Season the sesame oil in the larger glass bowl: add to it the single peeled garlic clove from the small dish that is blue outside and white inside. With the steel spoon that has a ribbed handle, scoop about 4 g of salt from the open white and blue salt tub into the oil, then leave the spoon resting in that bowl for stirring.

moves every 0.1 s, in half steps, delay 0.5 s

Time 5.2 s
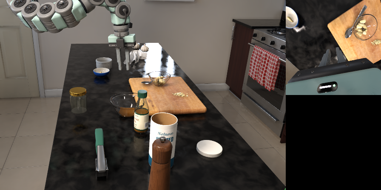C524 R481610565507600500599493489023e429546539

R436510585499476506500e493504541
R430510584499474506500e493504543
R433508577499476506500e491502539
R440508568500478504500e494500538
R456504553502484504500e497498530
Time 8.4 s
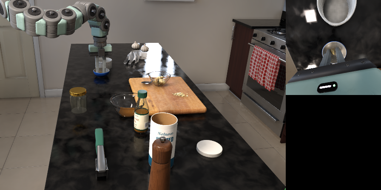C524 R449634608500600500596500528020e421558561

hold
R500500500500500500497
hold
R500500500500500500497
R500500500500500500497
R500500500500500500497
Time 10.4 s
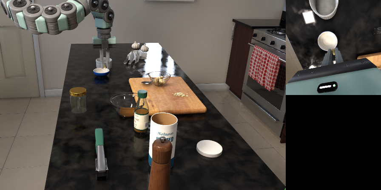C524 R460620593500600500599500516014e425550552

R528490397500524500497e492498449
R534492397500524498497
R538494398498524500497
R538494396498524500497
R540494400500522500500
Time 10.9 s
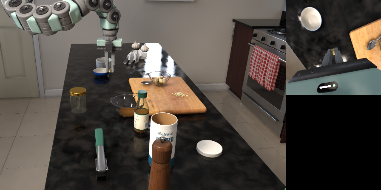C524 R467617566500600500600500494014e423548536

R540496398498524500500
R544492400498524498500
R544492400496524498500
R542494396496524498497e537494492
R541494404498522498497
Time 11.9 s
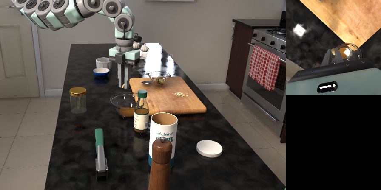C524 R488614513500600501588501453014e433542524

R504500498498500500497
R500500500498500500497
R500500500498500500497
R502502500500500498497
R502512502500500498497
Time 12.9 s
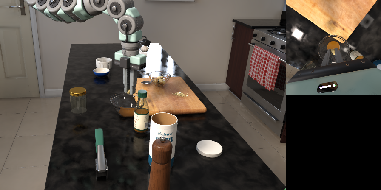C524 R491614505501600500584499446014e440539525

R500538500500500500497
R500522498498500498497
R498510498498500498497
R500504500500500500497
R502500500500500500497
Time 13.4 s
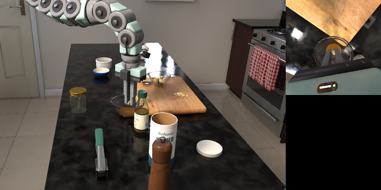C524 R491629505499600501584501446014e443545528

R502500500500500500497
R496502500500500500497
R500500500500500500497
R500500500500500500512
hold
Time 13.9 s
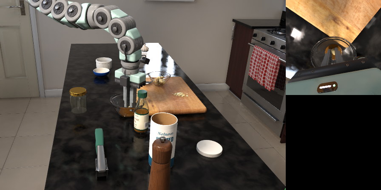C524 R492630505500600500584500446014e443546528

R498500500
hold
hold
hold
hold
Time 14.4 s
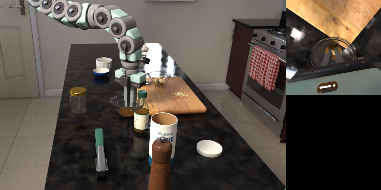C524 R492631505500600500584500446014e443547528

hold
R500496500
R500486500e502482504
R500472500e504468504
R502458500e502460502
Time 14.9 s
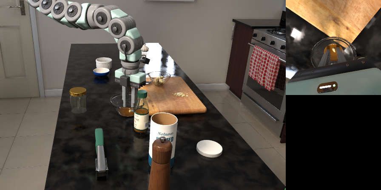C524 R491631505500600500584500446026e442547528

R498458500e500462498
R500458502e498460500
R500458500e500460500
R500462502e500464500
R500466500e500466500
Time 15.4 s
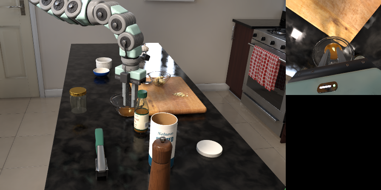C524 R492625505500600500584500446026e443541528

R500466500e502466500
R502468500e502468500
R500468500e500468500
R500468498e500466500
R500466500e500464500
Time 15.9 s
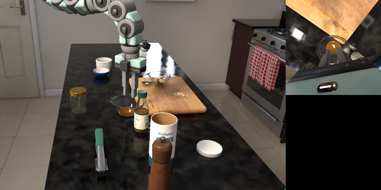C524 R491614505500600500584500446026e442531528

R500464500e500462500
R500464500e500462502
R500474502e502468502
R500488502e504482500
Re500494500
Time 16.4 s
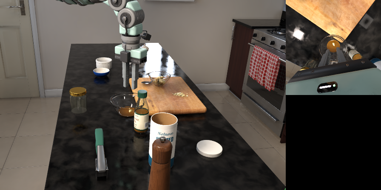C524 R492605505500600500584500446026e442522528

hold
hold
hold
hold
B503499500
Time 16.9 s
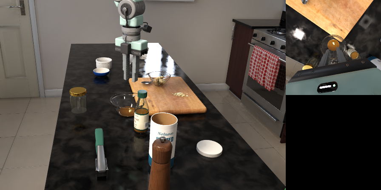C524 R492600505500600500585500447026e443516528

B511497500
B522494500
B534491500
B545489501
B553487501
B558485501
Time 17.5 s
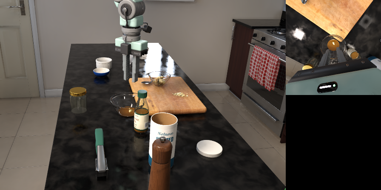C524 R493600505500600500584500446026e445516528

B560484500
B561484500
B560484501
B556485501
B550487500
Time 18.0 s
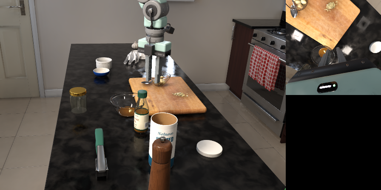C524 R519600503500600500585500447026e470516527

B541490500
B531492501
B520495501
B509498500
hold
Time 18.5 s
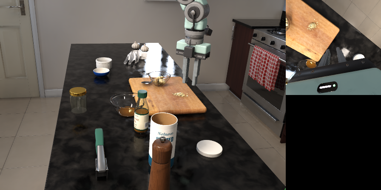C524 R555600501500600500585500447026e503516524

hold
hold
R500500500
hold
hold
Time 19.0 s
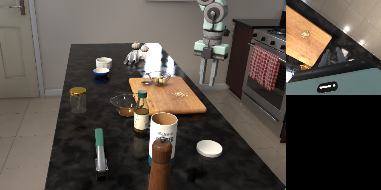C524 R562600501500600500585500447026e513516524

R497502512500502500500
R493504525
R486508549498504502500
R484508569498508504500
R474514588496512504500
R473514597496512504500
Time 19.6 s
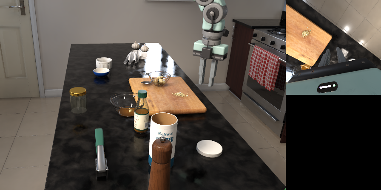C524 R561601502500600500584500446026e512516524

R465518607497512506500
R469516607498512504500
R471516607498512504500
R468518605497512506500e493512543
R470514605497514506500e498504548
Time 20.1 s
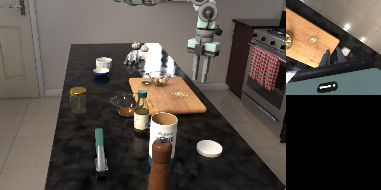C524 R555604523497600496579500439026e504523528

R472514605497514506500e502504553
R470516605497512506500e505506561
R468516605498512504500e501508559
R468516605496512504500e503506565
R470514603496512504500e504510571
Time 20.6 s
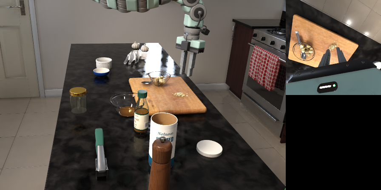C524 R547607548493600493573500431026e500528539

R475512596498510504500e506506571
R479510580498510504500e505500559
R483508558e503496545
R489504539500504502500e501502528
R494502515e500502514
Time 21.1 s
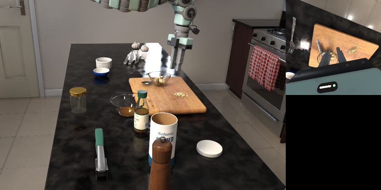C524 R539611575489599490565500424026e500531556

hold
hold
hold
hold
R496508498498500504500
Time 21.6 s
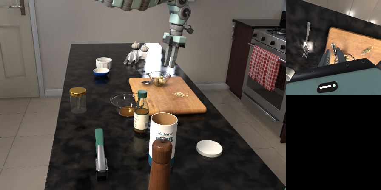C524 R535613589486599490560500420026e501531566

R493518493493500507500
R489532489490500513500
R484544484486500518500
R482548484486500516500
R481542488488500513500
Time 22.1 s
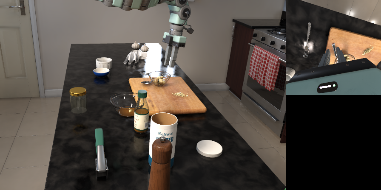C524 R535614588485598489560500420026e501531567

R489534491
R498526498498498502500
R498516498
R502508500
hold
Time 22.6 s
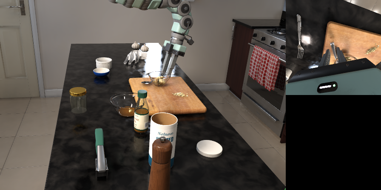C524 R530625585471593479560501420026e504533584

hold
R500502498500500498474
hold
hold
hold
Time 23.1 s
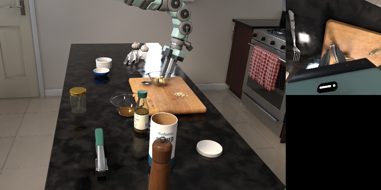C524 R530628585471593479560501420026e505534587

hold
hold
hold
hold
R498500502
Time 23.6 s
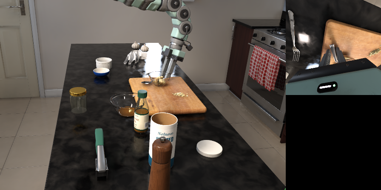C524 R530628584472593479560500420015e504534586

R493498505e497496506
R493490511502500498500e490492497
R494478519505502495500e481490474
R494466519507502489500
R489458523509500489500
R483450522511498489500
R487436525514500487500
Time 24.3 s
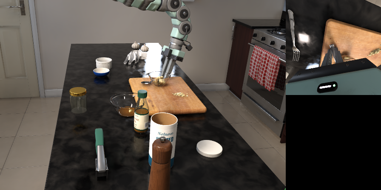C524 R529628586472594479560500420014e503533586

R486424520511502489500
R488416515509502493500e498470449
R493414507e506476468
R504418500
R506430501
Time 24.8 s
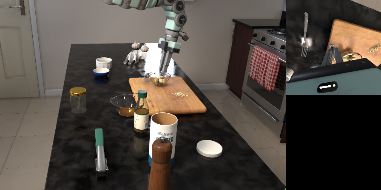C524 R527615591484598486561499421014e499529567

R504452498500500500500
R502472500500500500500
R502486500
hold
hold
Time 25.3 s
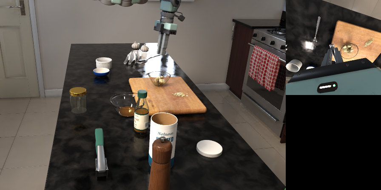C524 R525596593488599491560500420014e500521559

hold
R500500500 B498497500
B495490500
B491481500
B488473500
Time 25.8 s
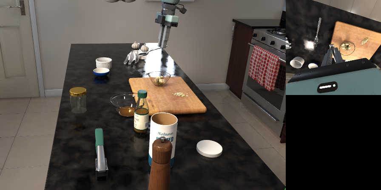C524 R525591593488599490560500420014e501517558

B484465500
B480457500
B477451500
B475446501
B474442501
B473440500
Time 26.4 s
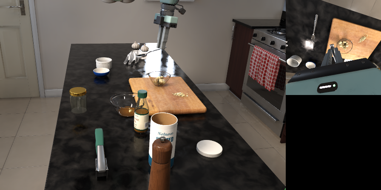C524 R522591581488599490560500420014e497518546

B472439500
B472439500
B472440500
B474443500
B476447501
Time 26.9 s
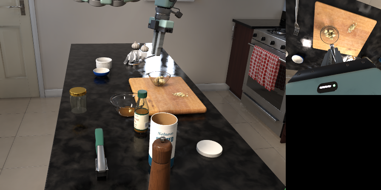C524 R515591553488599490560500420014e489518514

B478452501
B480458500
B484465500
B488473500
B492482500
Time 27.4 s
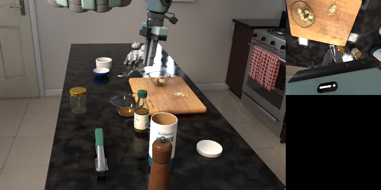C524 R506591518488599491560500420014e481518479

B495491500
hold
hold
hold
hold
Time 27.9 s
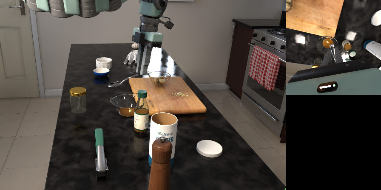C524 R501591496488599491560500420014e476518461

hold
R507494493500502498500
R514486484503502494500
R526478469505504489500
R538470452506508483500e489492440
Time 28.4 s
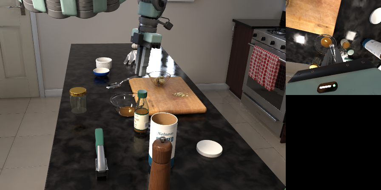C524 R500591495488599490560500420014e476518460

R548466435507512479500e484502432
R555466426507512477500e475504425
R558470420507512477500e472502426
R556476416507514477500e472502430
R556478416507514479500e473498434
R556478416506514483500e478498443
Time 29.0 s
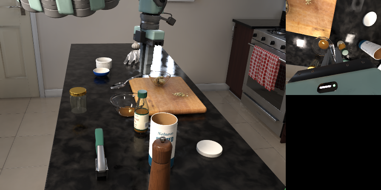C524 R507586488498600494557497418014e474515448

R556478416507512489500e493504455
R554482414507512493500e503496460
R554488416506514497500
R552492417504514498500
R549496427504512500500
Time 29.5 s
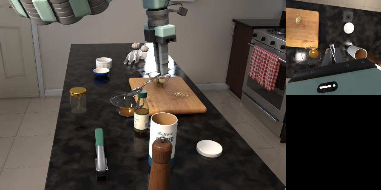C524 R523578464518598500544492411014e468515431

R542502436506510503500
R529504455504508502500
R517502472502506502500
R508502487
R504500496
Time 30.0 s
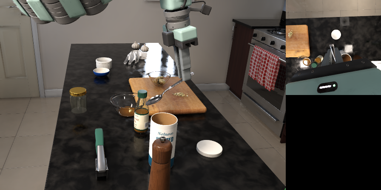C524 R537575443521598504534497406014e471514423

hold
hold
hold
hold
R493496495505500478500
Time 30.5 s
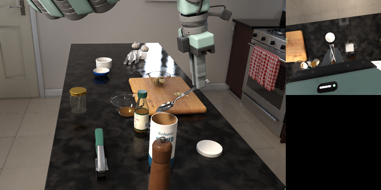C524 R541576436519598506529500404014e474513423

R481492492511498459500
R465500492516498451500e354552425
R466502496518498450500e351570448
R466512494520498450500e350584473
R469522492518498452500
R467532492516500451500
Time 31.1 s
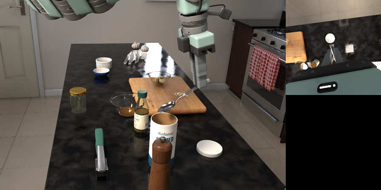C524 R540575435532594508530498405014e464515416

R465540490516500451500
R465548488515500457500
R471554487514502463500
R473562487514504469500
R475566487511504473500
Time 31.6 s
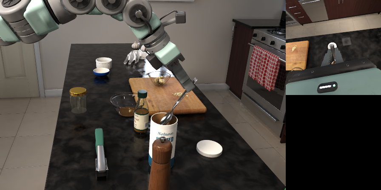C524 R533578434564574520531499405014e428533409

R483560490508504483500
R494548497505502493500
R498530500500500502500
R496514502499500510500
R494504499499500512500
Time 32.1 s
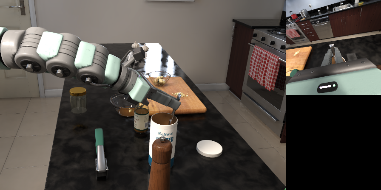C524 R525591431585545528531502405014e407555420

R494502499499498512500
R496502500501498510500
R496502500499500510500
R498502500499500510500
R498502500497498510500
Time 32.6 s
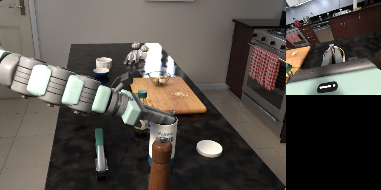C524 R523600431586543528529504404014e407558423

R498502498497498510500
R498502500497500510500
R500502498493500509500e508474481
R500504500491500507500
R500504498489500507500
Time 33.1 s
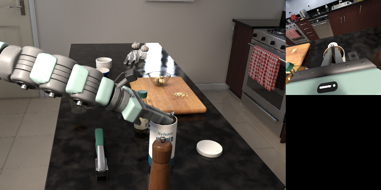C524 R522601430581552528530506405014e408554418

R500502500489500507500
R500500498489500505500
R498498500492500503500
R496498500498500504500
R496496500504500504500
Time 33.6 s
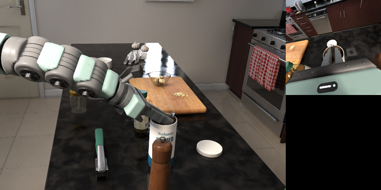C524 R522601430577559526530502405014e411548414

R498494498504500504500
R502490500499500506500
R508486503497498510500
R513480506496498514500e536470486
R523472507493500521500
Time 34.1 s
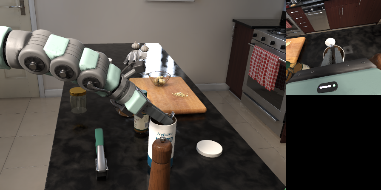C524 R522601430574563522530499404014e412546413

R531464510493500529500e586446486
R541460511490500537500e618438492
R543464511487500545500
R549472512482500552500
R549484514481500558500
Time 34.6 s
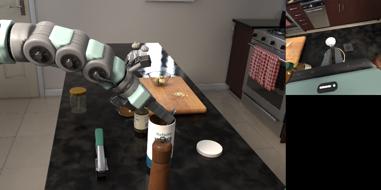C524 R524597431567571521530499405014e420540411

R542494517483500556500
R530500518485500547500
R523504513485500539500
R523504511488500533500
R523494513491500529500
